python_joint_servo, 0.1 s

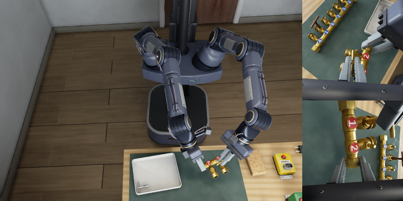R joints -30 74 -43 37 48 56 68, 730 72 903, 37 43 -82, 83 25 50, 28. L joints -2 56 -2 38 10 64 119, 737 145 971, 37 -44 -82, -81 -58 -6, 6. Torso joints 445. Camera 1146 -65 1941, -58 -7 -81, -6 100 -4
right.servo_j([-0.532, 1.296, -0.743, 0.641, 0.830, 0.970, 1.190])
right.gripper.move(0.028)
left.servo_j([-0.041, 0.978, -0.037, 0.670, 0.166, 1.114, 2.081])
left.gripper.move(0.006)
torso.move(0.445)

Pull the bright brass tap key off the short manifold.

right.servo_j([-0.531, 1.290, -0.736, 0.647, 0.837, 0.967, 1.178])
right.gripper.move(0.000)
left.servo_j([-0.046, 0.977, -0.038, 0.661, 0.166, 1.122, 2.086])
left.gripper.move(0.000)
